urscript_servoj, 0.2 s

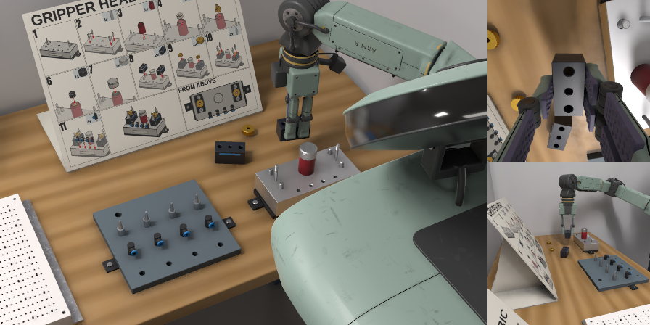R joints 70 109 -86 97 -70 92 132, 707 -169 86, 0 0 -100, -97 25 0, 30. Torso joints 618. Base. Camera -271 483 1070, 64 -36 -68, -47 -88 3
servoj([1.2296, 1.9100, -1.4939, 1.6971, -1.2268, 1.5978, 2.3095])
rq_move(192)
set_torso([0.618])
set_base([0.000, 0.000, 0.0000])

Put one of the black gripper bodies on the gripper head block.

servoj([1.2545, 1.9024, -1.4449, 1.7079, -1.2263, 1.6401, 2.0927])
rq_move(254)
